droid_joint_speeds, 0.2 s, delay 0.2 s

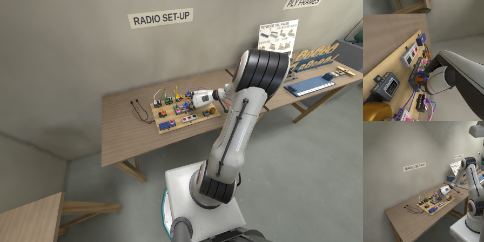R joints 34 27 112 -92 -82 16, 594 -95 58, 63 19 -75, -17 98 11, 0, tips 22 53 176, 23 83 178, 9 64 89, -15 61 79, -31 60 72. Torso joints 508. Base. Camera 12 137 715, 57 -14 -81, -25 -97 0

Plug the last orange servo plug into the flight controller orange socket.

[0.00, 0.00, 0.00, 0.00, 0.00, 0.00, 0.97, -0.005, -0.047, 0.005, -0.005, 0.041, 0.007, 0.000, -0.021, 0.048, 0.001, -0.008, 0.041, 0.001, -0.008, 0.039, 0.000, 0.000, 0.000, 0.00]
